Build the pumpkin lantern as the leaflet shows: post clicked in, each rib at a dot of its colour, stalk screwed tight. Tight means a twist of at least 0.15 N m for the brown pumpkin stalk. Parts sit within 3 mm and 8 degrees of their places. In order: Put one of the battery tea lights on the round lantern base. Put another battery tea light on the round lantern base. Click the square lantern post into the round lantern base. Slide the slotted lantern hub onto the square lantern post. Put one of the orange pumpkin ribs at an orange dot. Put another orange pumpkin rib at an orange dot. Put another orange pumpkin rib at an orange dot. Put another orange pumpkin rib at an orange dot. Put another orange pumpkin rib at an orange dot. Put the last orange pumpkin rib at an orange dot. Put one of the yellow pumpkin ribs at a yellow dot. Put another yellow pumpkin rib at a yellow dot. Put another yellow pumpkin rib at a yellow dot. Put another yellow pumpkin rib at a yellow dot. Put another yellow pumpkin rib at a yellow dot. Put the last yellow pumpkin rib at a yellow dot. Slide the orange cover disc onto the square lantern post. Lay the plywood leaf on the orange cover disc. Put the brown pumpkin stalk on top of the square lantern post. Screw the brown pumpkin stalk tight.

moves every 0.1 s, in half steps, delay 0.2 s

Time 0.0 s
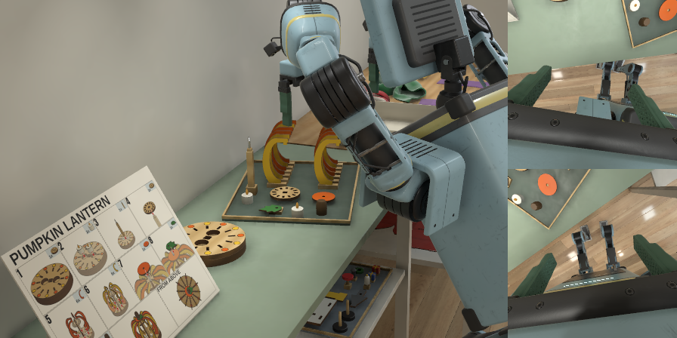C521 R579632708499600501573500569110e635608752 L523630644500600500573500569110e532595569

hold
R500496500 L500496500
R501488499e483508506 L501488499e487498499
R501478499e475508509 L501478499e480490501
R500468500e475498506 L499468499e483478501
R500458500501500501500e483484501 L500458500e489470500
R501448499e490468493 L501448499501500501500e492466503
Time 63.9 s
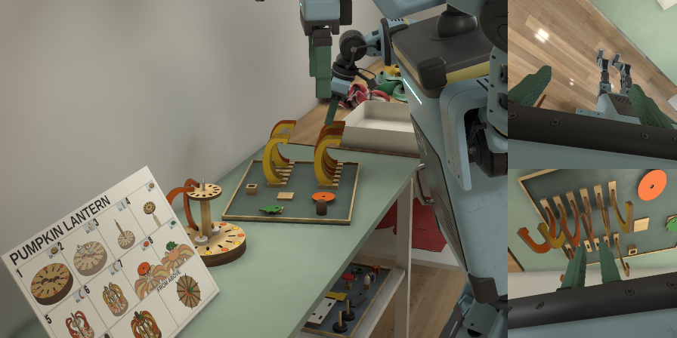C521 R543665743470595506481500402019e636607728 L520580521499600500500500600110e580545475

R498522504
R498536504
R499542501e494508502
R500538500
R500528500
R500516500
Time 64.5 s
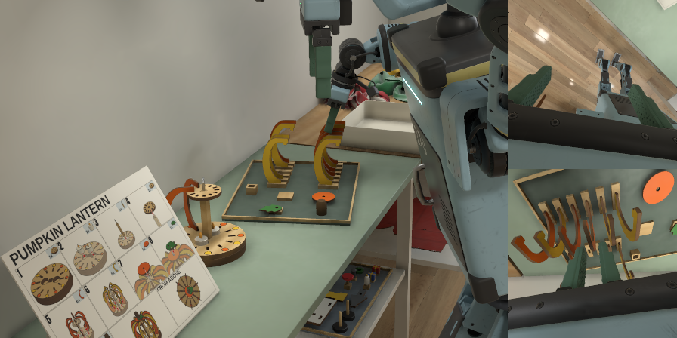C521 R542673744470595506481500402019e635608729 L520580521499600500500500600110e579546475

hold
hold
R500500500
hold
R500500500500498500481
hold
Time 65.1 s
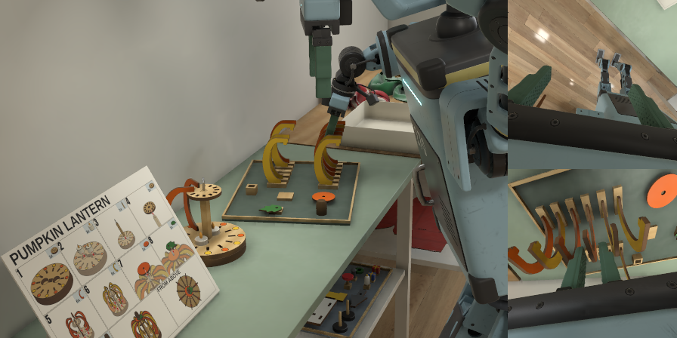C521 R542676744470595506481500402019e634608729 L520580521499600500500500600110e580546475

hold
hold
R500492500
R500476500
R500450500e507498496
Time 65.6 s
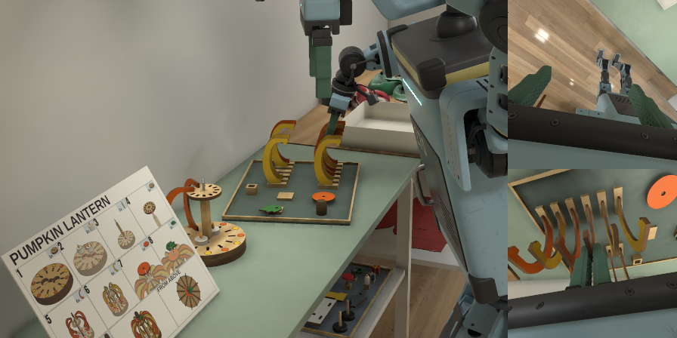C521 R542674744470595505482500402004e635608729 L520580521499600500500500600110e580546475

R500422500501496499500e507498496
R500398500501490499500e501494499
R499386499500486497500e493492504
R496388496500486497500e484492509
R491402487500486497500e477492513
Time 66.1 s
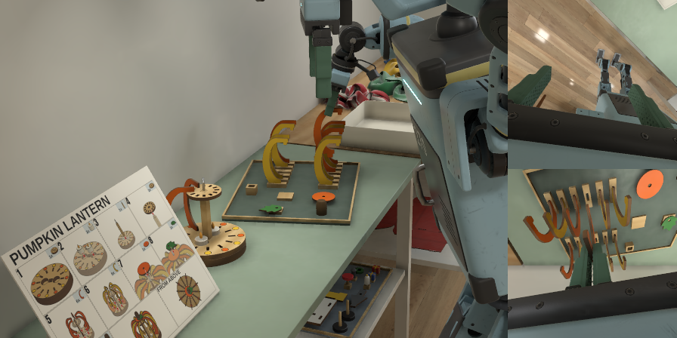C521 R543650744470595504489501401004e635606728 L520580521499600500500500600110e580546475

R477422467500484497500e463492519
R456444438499482496500e443492526
R437462414499478496500e424496532
R430476402500476497500
R427482399500476497500
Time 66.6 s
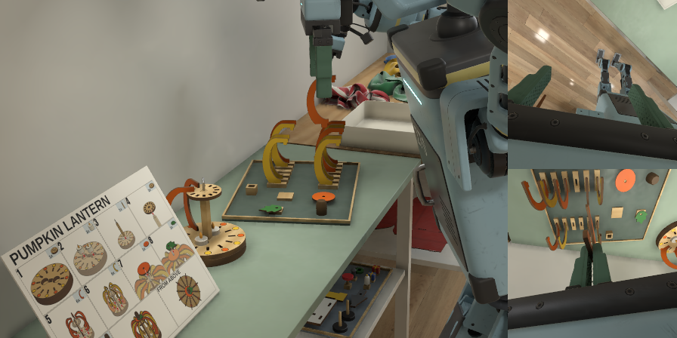C521 R532633729473596499507501400004e623605734 L520580521499600500500500600110e579546475

R427488399500474497500
R427490399499472499500
R424490399499472499500
R425492400499472499500
R425494400499472499500
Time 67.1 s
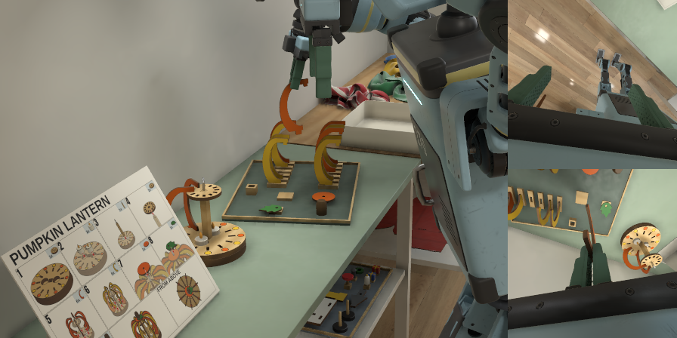C521 R515629704476597494529501404004e593604739 L520580521499600500500500600110e580545475

R425494400499472499500
R423496400499472501500e382498469
R421498402499472501500
R422498403499472501500
R424500402497472503500
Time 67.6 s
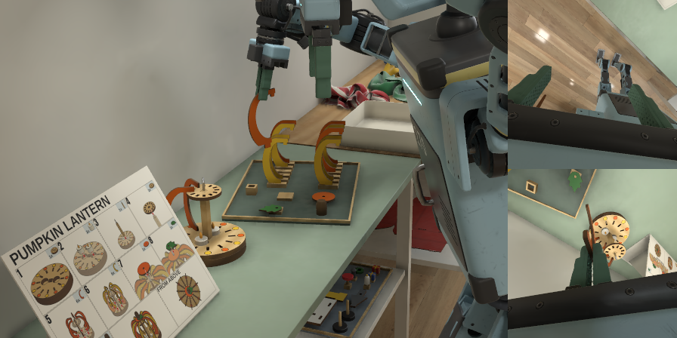C521 R493628673480597487555500416004e560604732 L520580521499600500500500600110e580546475

R421504402497472503500
R421508404497472503500
R421512404497474503500e418498425
R419520406497476503500
R419528409498476504500
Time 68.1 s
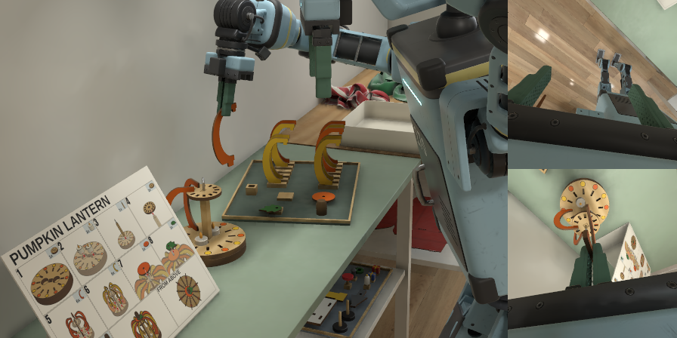C521 R474629649483597480573499432004e534604713 L520580521499600500500500600110e580546475

R424548420498478504500
R434572438496480504500
R453594462496482504500
R476610491498482504500
R496608514498484504500
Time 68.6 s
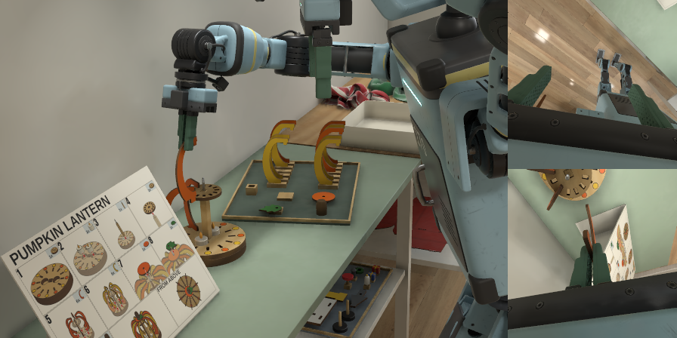C521 R455648629486596475586499449004e520610694 L520580521499600500500500600110e580546475

R508594527497490503500
R511570528499494501500
R511550522
R506528513500498500500
R502512506
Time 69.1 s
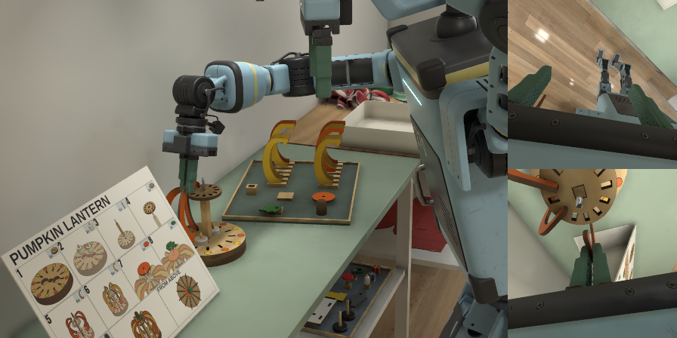C521 R457667634486595473590500456004e524622699 L520580521499600500500500600110e580546475

R501502501
hold
hold
R503500500501502501500
R504500499
R504504499
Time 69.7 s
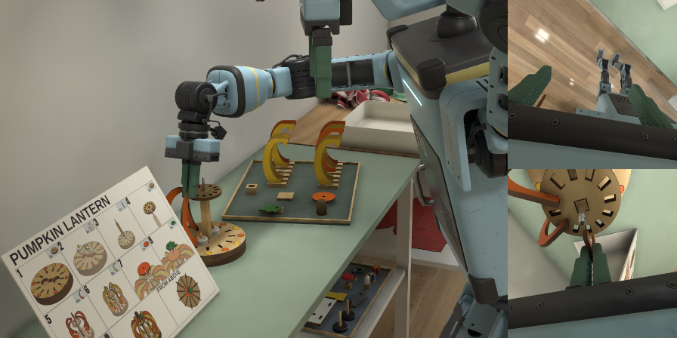C521 R458669635486595473590501456004e525622700 L520580521499600500500500600110e580546475

R500510500
R500512500
R500510500
R500510500
R500510500
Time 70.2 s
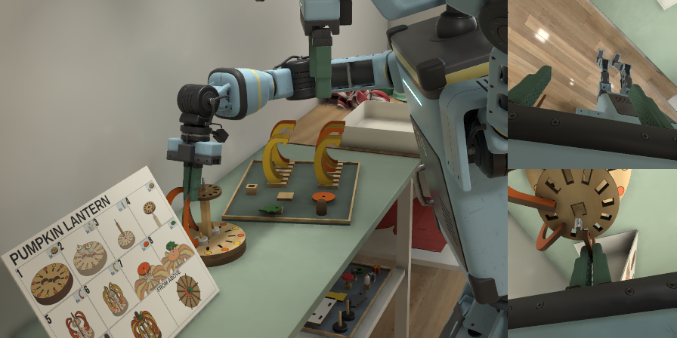C521 R458671635486595473590501456004e525623700 L520580521499600500500500600110e580546475

hold
hold
hold
R500500500500500500515
hold
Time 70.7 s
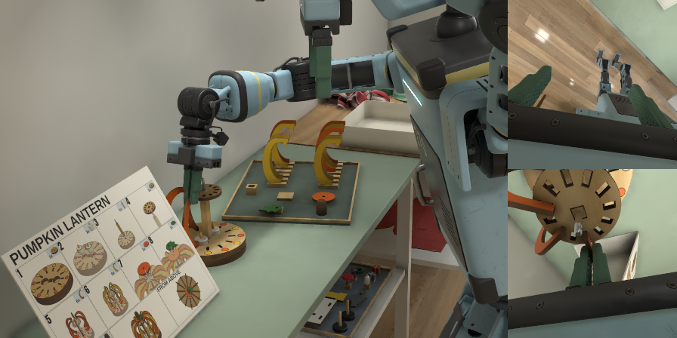C521 R458672635486595473590501456004e525624700 L520580521499600500500500600110e580546475

hold
hold
R500488500
R501464501
R509446510500504500500
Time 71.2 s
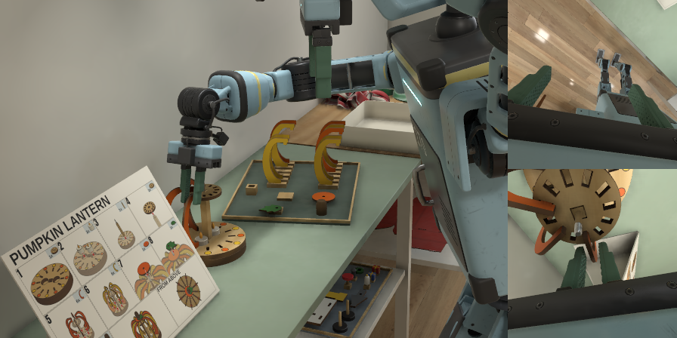C521 R458670635486595473590501456019e525623700 L520580521499600500500500600110e580546475

R524440527500508497500
R545448551502514493500
R565464576502520490500
R577480590502524490500e570480579
R581492594502528490500
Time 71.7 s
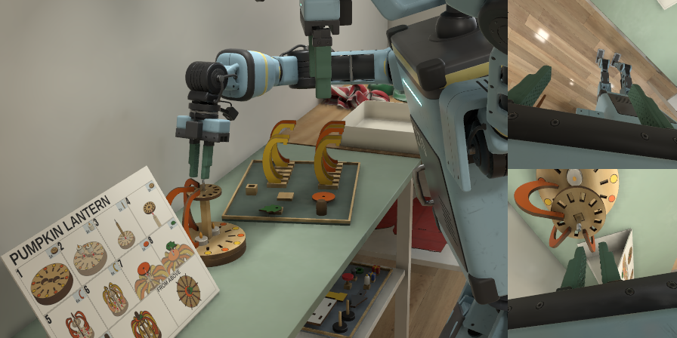C521 R469657648487596476583497445019e532617710 L520580521499600500500500600110e580546475

R581498594504530489500
R579504596502532487500
R576504595504532489500
R576504595505534488500
R576506595505536488500
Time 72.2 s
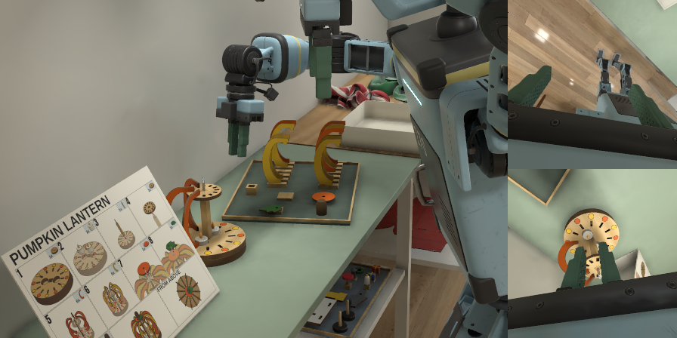C521 R490657674489598482563493423019e555614729 L520580521499600500500500600110e580546475

R575506594504536489500
R575506594505536490500
R573506595506536489500
R573506595506536489500
R573506595506536492500
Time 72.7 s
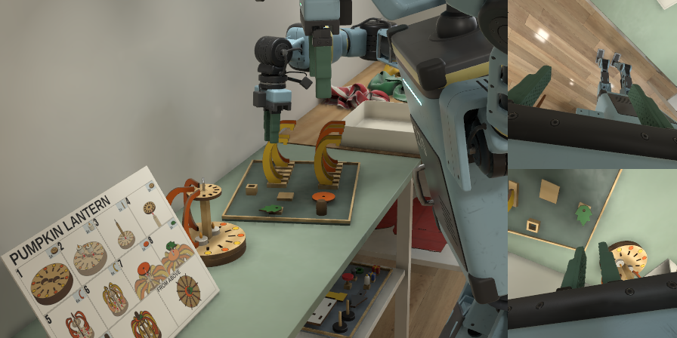C521 R507659697493599488536491407019e581608738 L520580521499600500500500600110e580546475

R572504597507536493500
R570504598507534493500e585480497
R570504601506532495500e580480491
R570504601506530495500e574478488
R570504598506528495500e565480486
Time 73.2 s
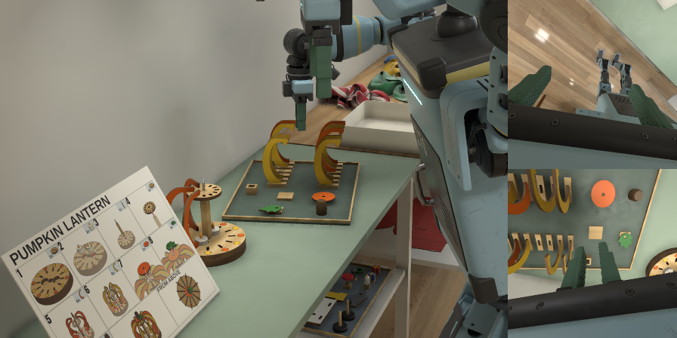C521 R529661727497600496501496400019e605602738 L520580521500600500500500600110e580546475

R565498595504524496500e555484486
R558502584504518496500e540490488
R547504568503514497500
R531510547503510497500
R516520524
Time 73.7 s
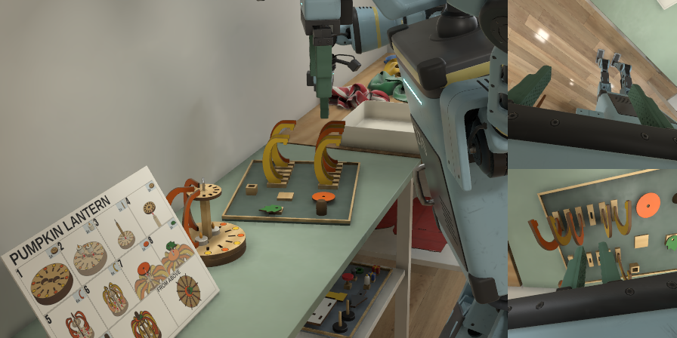C521 R543661748500600499483499401019e619598735 L521580521499600500500500600110e580546475

R505520509
R501510501501500501500
hold
hold
hold
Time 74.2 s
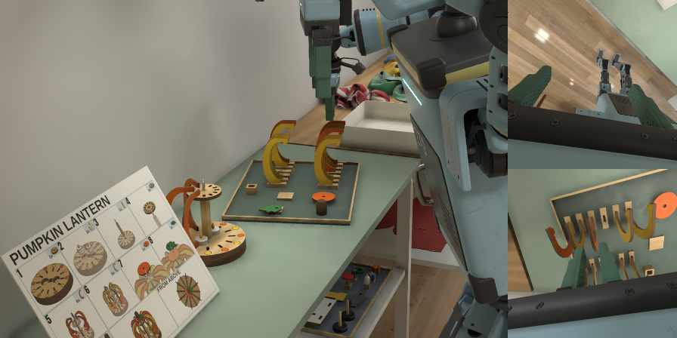C521 R545665751500600500481500402019e620597735 L520580521499600500500500600110e580546475

R500514500
R499530499
R497542500
R500544500499500499500
R500536500
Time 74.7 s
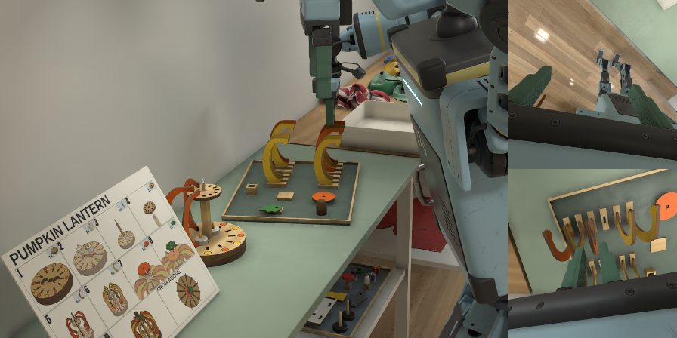C521 R545670751500600500481500402019e619597735 L520580521499600500500500600110e580546475

R500524500
R500512500
hold
hold
hold
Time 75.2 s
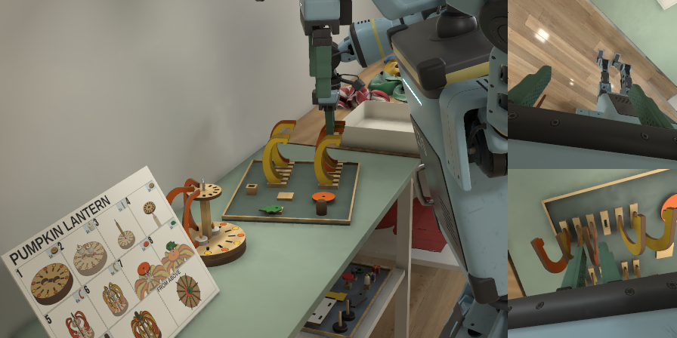C521 R545676751501600500481500402019e617598736 L520580521499600500500500600110e580546475

R500500500500500500481
hold
hold
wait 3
R500490500
R500474500
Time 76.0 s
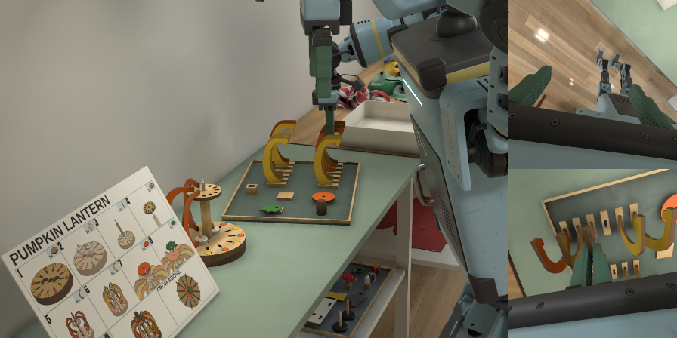C521 R545676751501600500481500402004e617598736 L520580521499600500500500600110e580546475

R500450500500504500500e513500497
R499424499500510500500e514498495
R495404497500518500500e510496496
R488392492500526500500e501494499
R472394480500534500500e481500506
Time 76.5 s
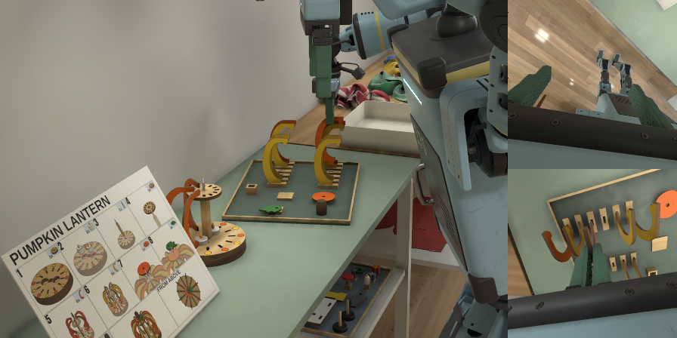C521 R545663751500600500476500403004e620597735 L520580521499600500500500600110e580546475

R449414460501540499500e452510515
R427440442501544499500
R417464430500546500500
R414484424500548500500
R416496422500548500500
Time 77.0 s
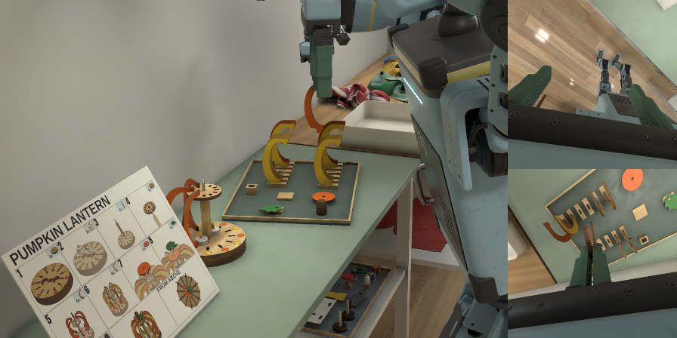C521 R532640741500600500444500417004e606599738 L521580521499600500500500600110e580545475

R419506420500550500500
R421512420500552500500
R423518419500554500500
R426524419501554501500
R429528416501552501500
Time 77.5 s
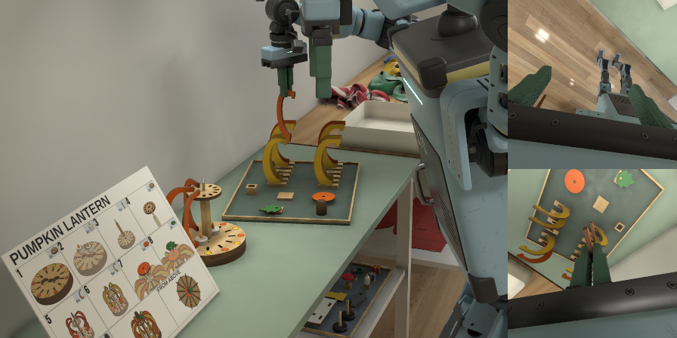C521 R511640719500600500412500452004e580607738 L520580521499600500500500600110e580545475

R430532415500552500500
R432534414500550500500e411524466
R435538414501548501500e416520462
R436538412501548501500
R438542411501546501500
